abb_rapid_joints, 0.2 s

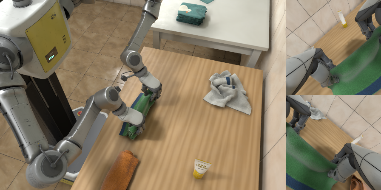R joints 47 47 -83 129 13 -86 95, 514 -109 47, 0 -1 -100, 100 2 0, 8, tips 15 29 135, 26 53 135, 7 54 137, -11 52 131. L joints 79 45 -117 126 16 -66 118, 527 74 47, 0 0 -100, -98 18 0, 10, tips 15 -28 135, 25 -53 135, 8 -55 137, -12 -53 132. Torso joints 733. Base. Camera 742 -630 990, -22 59 -78, 95 32 -3
T_ROB_R: MoveAbsJ [47.5,46.7,-83.1,128.7,13.3,-85.9,95.5], vmax, fine, tool0;
T_ROB_R: g_MoveTo 8.2;
T_ROB_R: Set_thumb [15.0,29.1,134.7];
T_ROB_R: Set_index [25.6,52.6,135.2];
T_ROB_R: Set_middle [6.6,54.4,136.7];
T_ROB_R: Set_ring [-10.6,51.7,131.0];
T_ROB_L: MoveAbsJ [78.9,44.6,-116.9,125.5,15.8,-66.2,118.1], vmax, fine, tool0;
T_ROB_L: g_MoveTo 9.8;
T_ROB_L: Set_thumb [14.7,-27.8,135.3];
T_ROB_L: Set_index [25.2,-52.7,135.3];
T_ROB_L: Set_middle [7.8,-54.8,136.9];
T_ROB_L: Set_ring [-11.8,-52.7,131.6];
Set_torso [732.9];
Set_base [0.0,0.0,0.0];

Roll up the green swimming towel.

T_ROB_R: MoveAbsJ [47.5,46.8,-83.1,128.9,13.2,-86.0,95.5], vmax, fine, tool0;
T_ROB_R: g_MoveTo 0.0;
T_ROB_R: Set_thumb [21.9,78.8,111.6];
T_ROB_R: Set_index [17.5,28.4,122.3];
T_ROB_R: Set_middle [5.1,38.1,127.7];
T_ROB_R: Set_ring [-10.6,46.1,128.2];
T_ROB_L: MoveAbsJ [78.9,44.9,-116.7,125.7,15.5,-66.3,118.2], vmax, fine, tool0;
T_ROB_L: g_MoveTo 0.1;
T_ROB_L: Set_thumb [21.7,-79.6,111.3];
T_ROB_L: Set_index [17.8,-28.4,121.9];
T_ROB_L: Set_middle [4.9,-38.4,127.4];
T_ROB_L: Set_ring [-11.3,-46.1,128.2];
